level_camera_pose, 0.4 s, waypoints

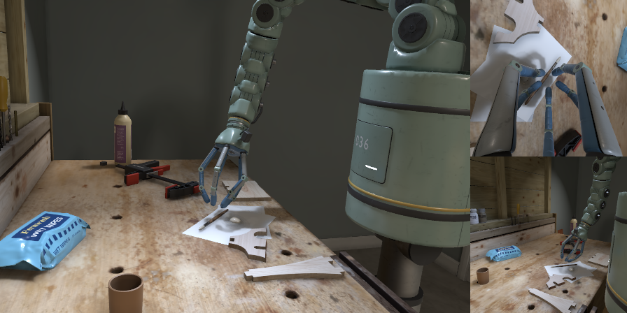R -26 336 945, -21 87 -45, -82 10 56, 32, tips 0 -22 192, 21 -7 191, 13 18 192, -13 18 191, -21 -7 191. Camera 387, 1 22 97, 100 -6 0
R494584486479587455418510556032t500500500i500500500m500500500r500500500l500500500

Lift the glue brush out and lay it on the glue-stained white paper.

R495566489480587454418511556059t500487500i513495500m508511500r492511500l487495500
